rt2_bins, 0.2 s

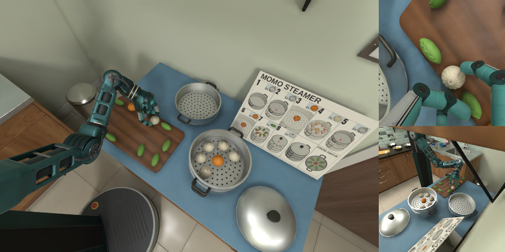R 497 277 59, 24 -20 -95, -73 61 -31, 57, tips 0 29 106, 35 20 152, -36 21 152. Base. Camera 437 -174 739, 23 44 -87, 90 -44 1

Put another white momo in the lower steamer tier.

0 128 128 116 128 128 128 156 128 128 128 128 128 128 128 128 128 128 128 128
